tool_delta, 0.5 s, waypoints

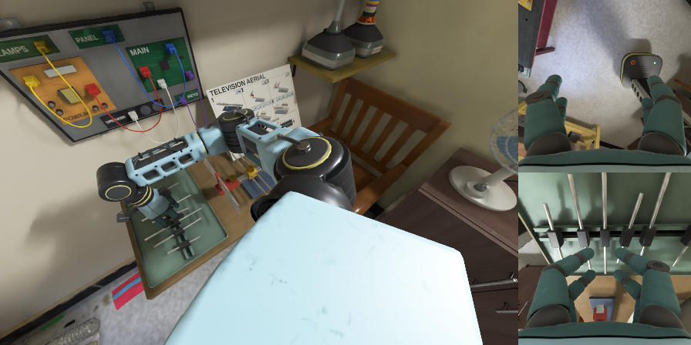R -278 549 259, 18 98 12, -58 1 82, 27, tips 18 -22 131, 19 21 131, -19 21 131, -19 -21 131. L -408 304 -375, 0 100 0, 41 0 91, 112, tips 19 66 131, 19 -66 131, -19 -66 131, -19 66 131. Base. Head -66 52. Camera 1415, 0 79 62, 100 0 0

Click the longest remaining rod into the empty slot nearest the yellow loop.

R503501517499501499491t500503500i500497500m500497500r500503500 L500500500500500500500 B500500500
